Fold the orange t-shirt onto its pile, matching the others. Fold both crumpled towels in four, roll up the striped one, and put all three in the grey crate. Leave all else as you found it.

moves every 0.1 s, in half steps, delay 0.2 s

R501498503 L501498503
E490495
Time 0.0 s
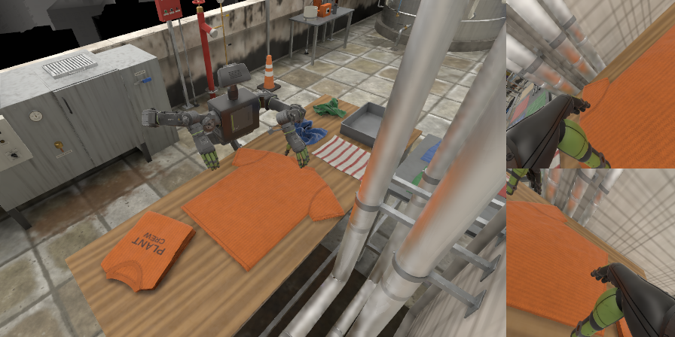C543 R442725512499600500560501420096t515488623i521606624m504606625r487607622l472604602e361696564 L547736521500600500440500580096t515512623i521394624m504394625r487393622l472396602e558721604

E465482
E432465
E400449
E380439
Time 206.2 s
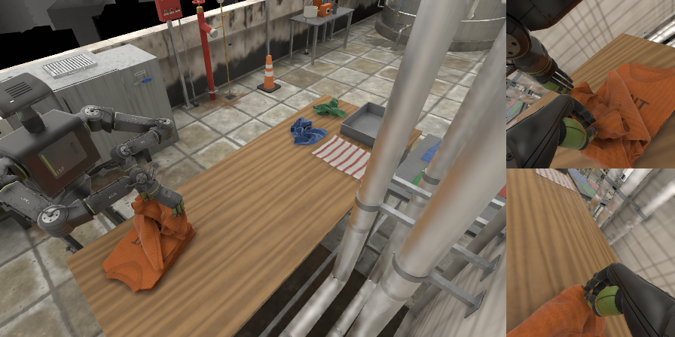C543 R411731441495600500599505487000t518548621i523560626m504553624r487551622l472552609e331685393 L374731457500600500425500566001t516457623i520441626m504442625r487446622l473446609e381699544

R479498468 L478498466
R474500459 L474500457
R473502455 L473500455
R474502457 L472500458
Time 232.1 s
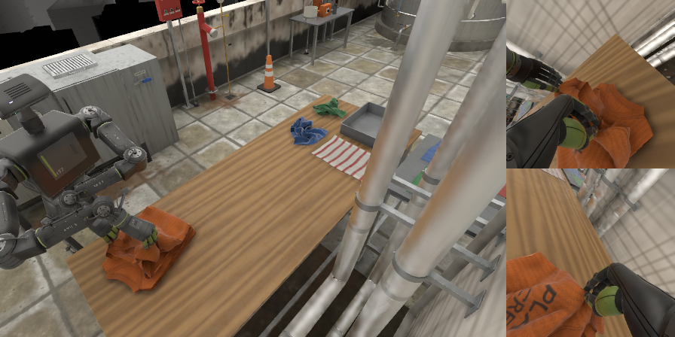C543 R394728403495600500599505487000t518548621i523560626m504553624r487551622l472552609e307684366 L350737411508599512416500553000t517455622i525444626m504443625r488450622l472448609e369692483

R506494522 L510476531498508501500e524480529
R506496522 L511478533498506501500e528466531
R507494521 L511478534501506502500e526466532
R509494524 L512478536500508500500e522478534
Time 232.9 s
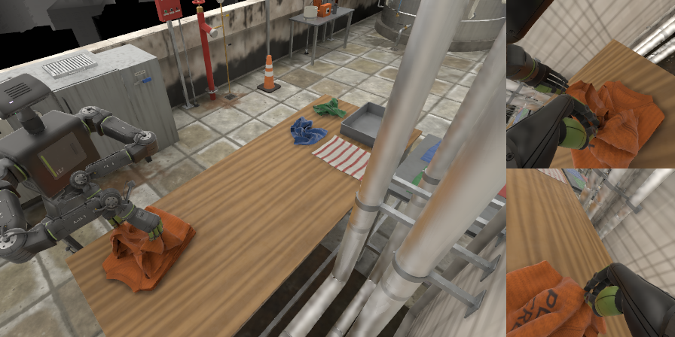C543 R398727412495600500599505487000t518548621i523560626m504553624r487551622l472552609e314683371 L355728424507599509422500563000t514451621i525445626m504448623r488450622l472448609e380682498

R507496521 L508488527498504501500
R504496514 L504492518i494517493
hold
Li496518493
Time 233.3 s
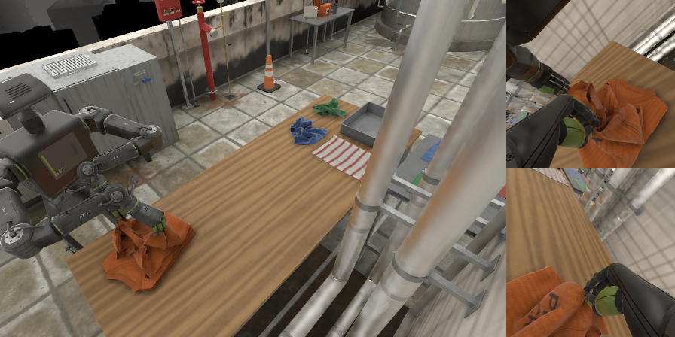C543 R400726416495600500599505487000t518548621i523560626m504553624r487551622l472552609e316682373 L358726430506600507425500566000t514450620i525445626m504447623r488451622l472448609e382682504

Li499519492
hold
Li494515493l500501500
Lt503489494i495505497m501506497
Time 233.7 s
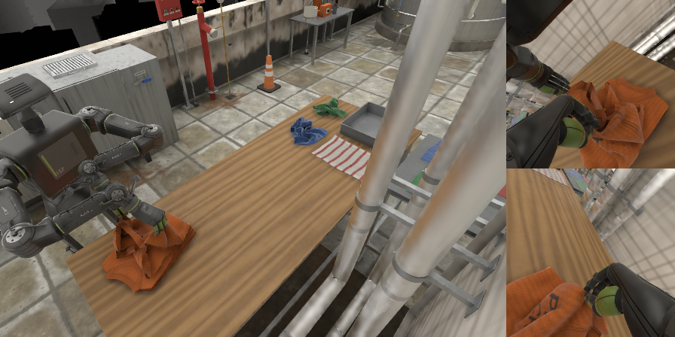C543 R400726416495600500599505487000t518548621i523560626m504553624r487551622l472552609e317682373 L358726431506600508425500566000t514449620i526447626m504446624r488451622l472448609e382682505

hold
Li497508496
Lt505490495m501507497r500498500l500498500
hold
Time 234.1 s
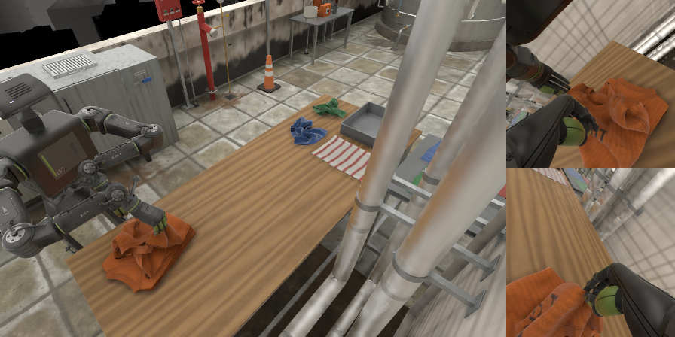C543 R400726416495600500599505487000t518548621i523560626m504553624r487551622l472552609e317682373 L358726431506600508425500566000t513442617i520454622m503446624r488451622l472449609e382682505

hold
Lt505493497i501505498m502506497
Lt504501502i502500499m501503499
Lt502510506i502495501m501501500
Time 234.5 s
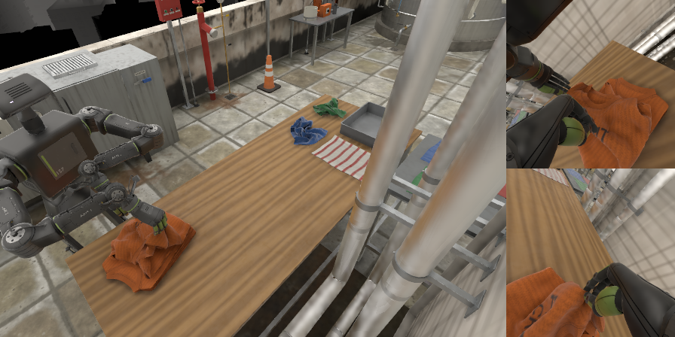C543 R400726416495600500599505487000t518548621i523560626m504553624r487551622l472552609e317682373 L358726431506600508425500566000t512443617i519456622m503446625r488449622l472447609e382682505

Lt500515507i501494502m501500501
Lt499515506
Lt499515505i501496502
Li502497502
Lt498514504
Li502496503
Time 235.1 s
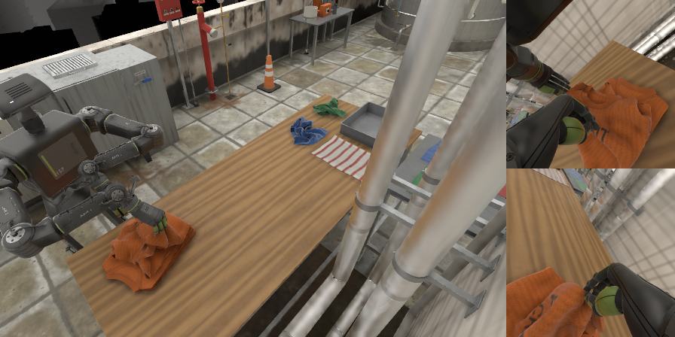C543 R400726416495600500599505487000t518548621i523560626m504553624r487551622l472552609e317682373 L358726431506600508425500566000t514443618i522452623m503446626r488449622l472447609e382682505

Lt497513504
Lt496513504i502496502m500499500
Li502496502
hold
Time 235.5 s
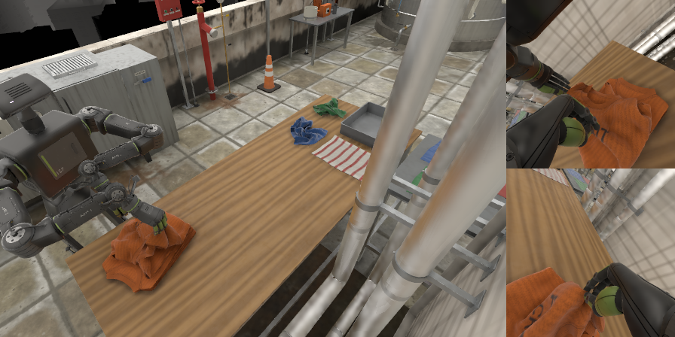C543 R400726416495600500599505487000t518548621i523560626m504553624r487551622l472552609e317682373 L358726431506600508425500566000t514445618i524452624m504447625r488449622l472447609e382682505

Lt496512504i502495502
Lt495512503i502496501
hold
hold
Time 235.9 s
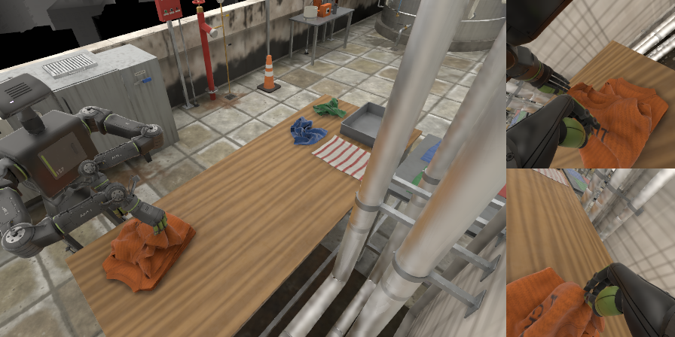C543 R400726416495600500599505487000t518548621i523560626m504553624r487551622l472552609e317682373 L358726431506600508425500566000t514447618i525452625m504448624r488449622l472447609e382682505

Li502495501m500498501
hold
Lt494515504i501498501m500501502
hold
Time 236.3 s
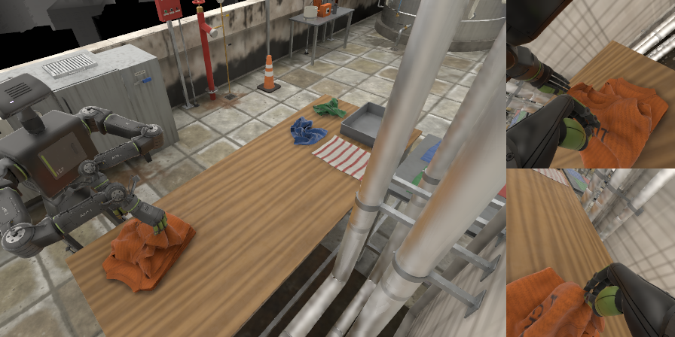C543 R400726416495600500599505487000t518548621i523560626m504553624r487551622l472552609e317682373 L358726431506600508425500566000t515450618i526448626m504449624r488449622l472447609e382682505

Li499501500
Lt500504501i498501500
Lt502502501i497501500
Lt503501501
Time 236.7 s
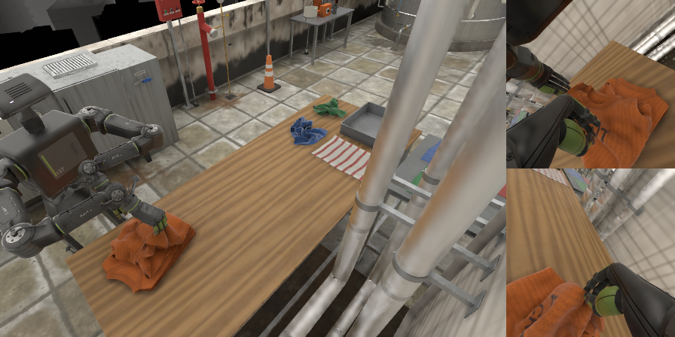C543 R400726416495600500599505487000t518548621i523560626m504553624r487551622l472552609e317682373 L358726431506600508425500566000t509464622i526447626m504449626r488449622l472447609e382682505

Lt503498499i498505498m500502498
R498496505 L500494509t503489497i498509497m500504498
R500492509 L503490521498502501500t504481493i497512495m501506497
R503486516 L505484535t503486495i498507496m501503498l500499500
R506484522 L507478549496500502500t501495499i499498500m500499499r500498500l500497501
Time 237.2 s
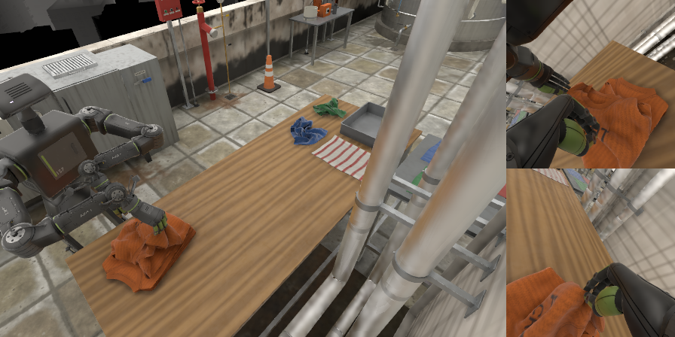C543 R400726417495600500599505487000t518548621i523560626m504553624r487551622l472552609e317682373 L358725431506600508425500566000t513462621i523452625m504451625r488449622l472447609e383682505

R505482524 L511474557t500506503i499489502m500493501r500493500l499493501
R505482524 L512476556497500503500i499489502m500493501r500494500l500495500e511488563
R506482523 L514478555495500504500t500510503i500491501m500493500r500493500l501494500e507488567
R506484523 L515480552495500504500t500504501i500496500m500497500r500498500l501497500e507492572
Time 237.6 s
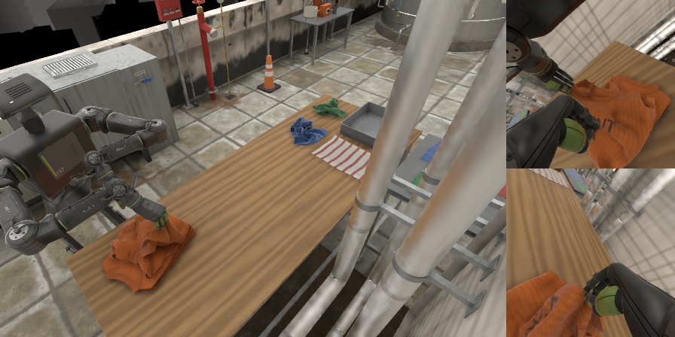C543 R401723421495600500599505487000t518548621i523560626m504553624r487551622l472552609e320680376 L361721442505600505425500567000t513460622i523447625m504447625r488445622l472442610e386680519

R506486522 L515484552497500503500t501506501i499494500m500494500r500495500l500494500
R506488522 L517484552497500503500t501501500i499498500m500498500r500499500l500498500
R506484522 L519486551497500503500t501505500i499495500m500495500r500495500l500495500
R506490522 L521494550497500503500t501501500i500499500m500499500r500499500l500499500
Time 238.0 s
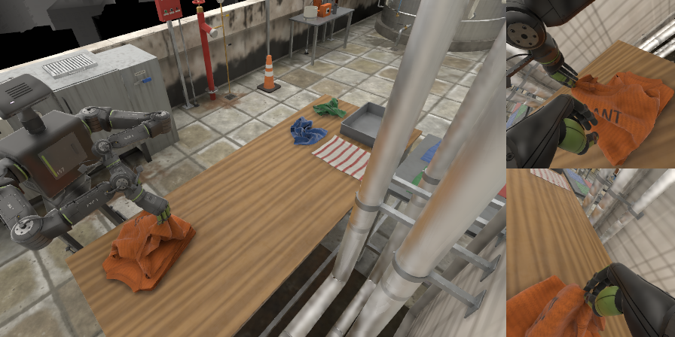C543 R403720426495600500599505487000t518548621i523560626m504553624r487551622l472552609e323679380 L364717454502600502425500567013t514467624i522439626m504440625r488439622l473437609e386678535

R506492523 L525496546t501504501i500496500m500495500r500496500l500496500
R506492523 L527496545500498500500t501501501i500499500m500498500r500499500l500499500
R506492522 L525498544500496500500t501503500i499496500m500496500r500496500l500497500
R507494519 L525500544500496500500t501500500i499500500m500499500r500499500l500500499e478494563
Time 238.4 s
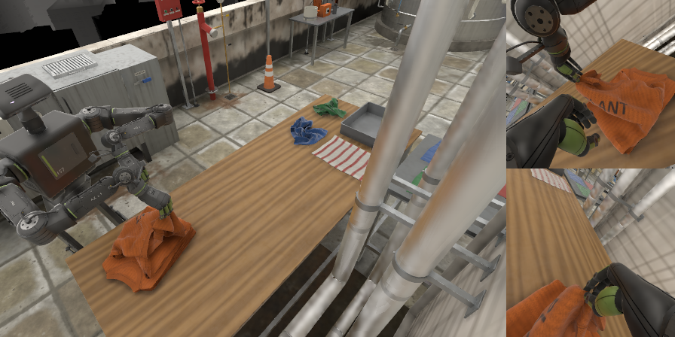C543 R405718431495600500599505487000t518548621i523560626m504553624r487551622l472552609e326678383 L370716464500600500425500566020t515471624i522436626m504436625r488436622l473433609e384679551

R507494521 L527500545500496500500t500504500i500497500m500497500r500496500l500497500
R507494521 L529500544500496500500t500501500i500500499m500499500r500499500l500499500
R506494522 L529500544t500504500i500496500m500497500r500497500l500496500
R507494521 L529500544500496500500t500501500i500499500m500499500r500500499l500499500
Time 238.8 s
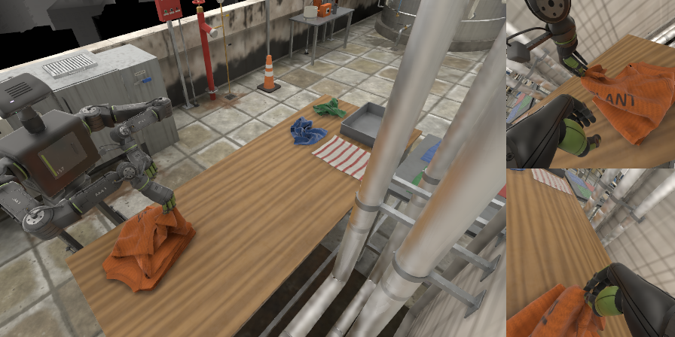C543 R407717436495600500599505487000t518548621i523560626m504553624r487551622l472552609e329678387 L376716474500600500423500564025t515473625i521434626m504433625r488432622l473431609e378678565

R506494522 L529502544t500504500i500496500m500497500r500497500l500496500
R507494519 L531504543502496499500t500501500i500499500m500499500r500499500l500499500
R507494521 L533506542502496499500t500504500i500496500m500496500r500496500l500497500
R507494521 L534508541500496500500t500501500i500499500m500499500r500499500l500499500
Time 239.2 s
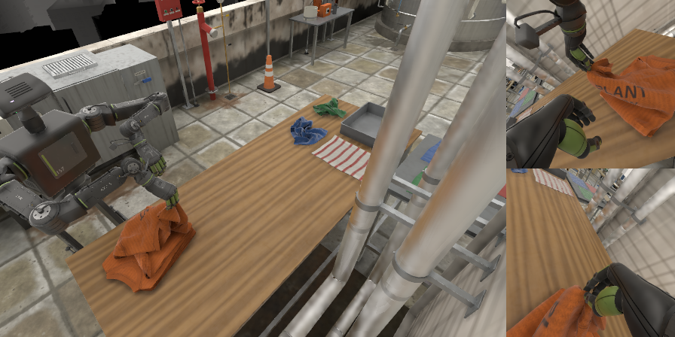C543 R409716440495600500599505487000t518548621i523560626m504553624r487551622l472552609e331677392 L383717484500600500422500562030t515476625i521431625m504431625r488430621l473428609e371677577

R507496521 L535508543t500503500i500497500m500497500r500496500l500496500
R507496521 L535508543500496500500t500501500i500499500m500499500r500499500l500499500
R507496519 L530510537t500503500i500497500m500497500r500497500l500497500
R506496513 L523508527
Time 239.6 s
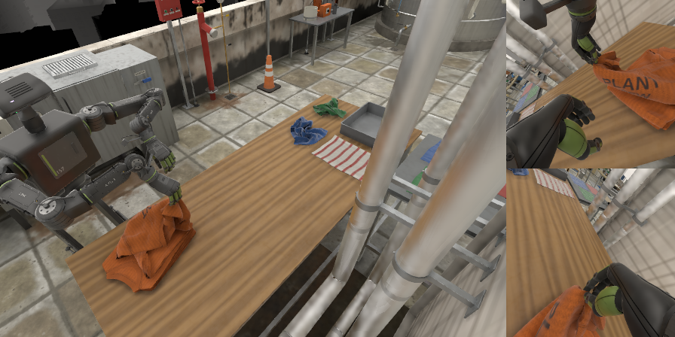C543 R411716445495600500599505487000t518548621i523560626m504553624r487551622l472552609e334677396 L391719494500600500420500560035t515478625i521428625m504428625r488427622l473425609e363677586

R502498508e505494511 L513504514500498500500
R498498501e502494504 L503500503
hold
hold
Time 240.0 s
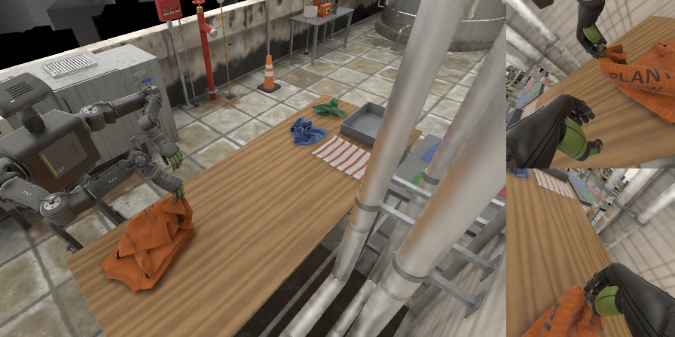C543 R413716448495600500599505487000t518548621i523560626m504553624r487551622l472552609e335676398 L396721499500600500419500559040t515480625i521426625m504426625r488425622l473423609e360676589

hold
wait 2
L497498497
R497498497
hold
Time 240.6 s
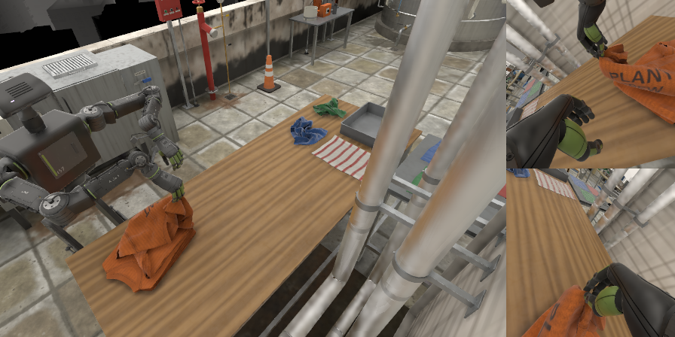C543 R413716448495600500599505487000t518548621i523560626m504553624r487551622l472552609e335676398 L396721499500600500419500559040t515481625i521425625m504425625r488425622l473423609e360676588

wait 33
R500502504
R503510512
R508520518
R511526524
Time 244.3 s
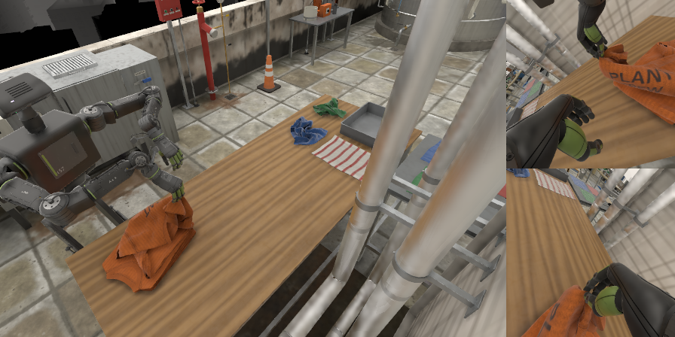C543 R413716448495600500599505487000t518548621i523560626m504553624r487551622l472552609e335676399 L396721499500600500419500559040t515481625i521425625m504425625r488425622l473423609e360676588

R513528523e512502532
R513526523e508492527
R510518517e510492526
R506512513e504502518 L495498498
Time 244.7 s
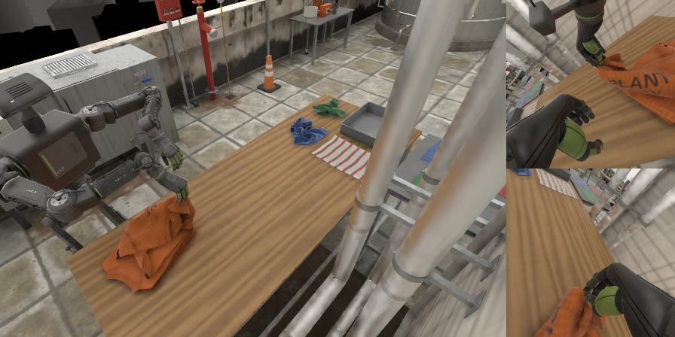C543 R416723454495600500599505487000t518548621i523560626m504553624r487551622l472552609e337677405 L396721499500600500419500559040t515481625i521425625m504425625r488425622l473423609e360676588

R501506506
hold
hold
hold
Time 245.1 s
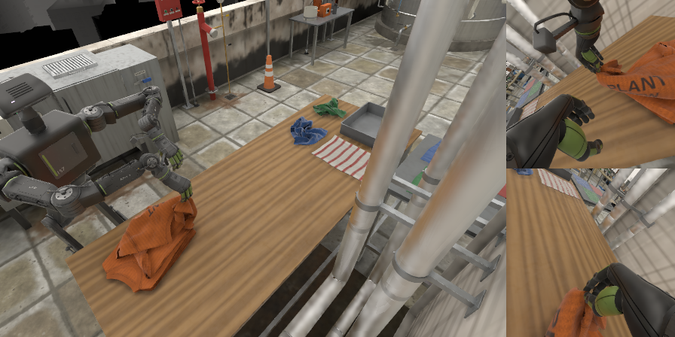C543 R418726456495600500599505488000t518548621i523560626m504553624r487551622l472552609e338677408 L396721499500600500419500559040t515481625i521425625m504425625r488425622l473423609e360677588

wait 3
B501504500
B503511500
R499498503 B506521500
B508530500
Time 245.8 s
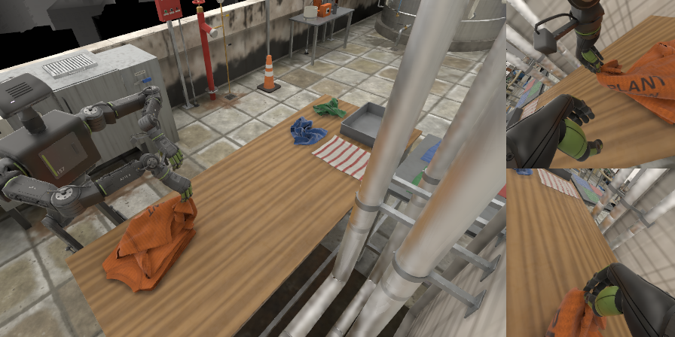C543 R418726457495600501599505487000t518548621i523560626m504553624r487551622l472552609e339677409 L396721499500600500419500559040t515481625i521425625m504425625r488425622l473423609e362677590

B511538500
B513544500
B514549500
B514552499
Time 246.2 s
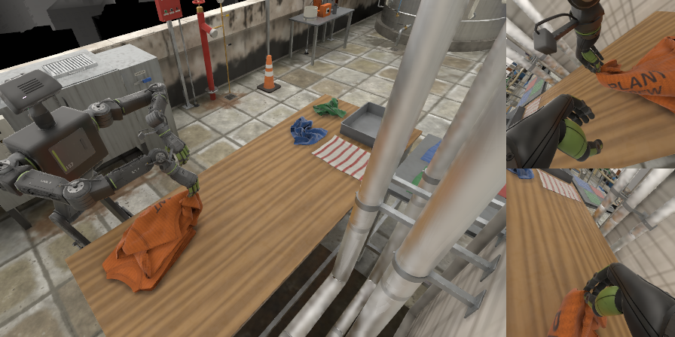C543 R428726468495600500599505487000t518548621i523560626m504553624r487551622l472552609e350677422 L406721511500600500419500559040t515481625i521425625m504425625r488425622l473423609e372677602

B515554499
B515553500
L497496497 B514551500
B513548500
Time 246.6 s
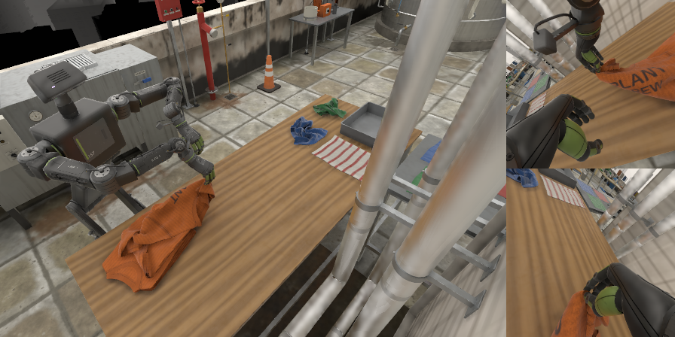C543 R444726486495600500599505487000t518548621i523560626m504553624r487551622l472552609e365677440 L422721529500600500419500559040t515481625i521425625m504425625r488425622l473423609e388677621

B512543500
B511536500
B508528500
B505520500
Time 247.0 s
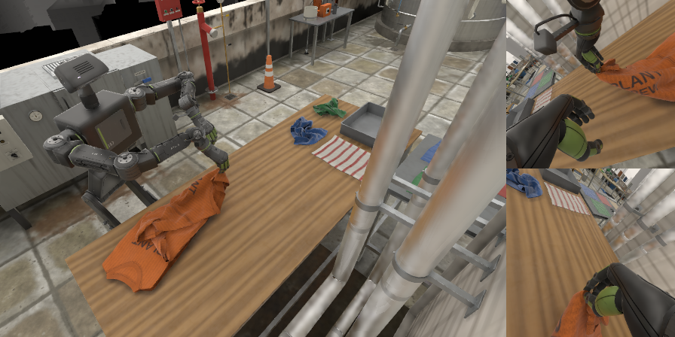C543 R457726503495600500599505487000t518548621i523560626m504553624r487551622l472552609e378677455 L436721545499600500419500559040t515481625i521425625m504425625r488425622l473423609e401677636

B503511500
hold
hold
hold
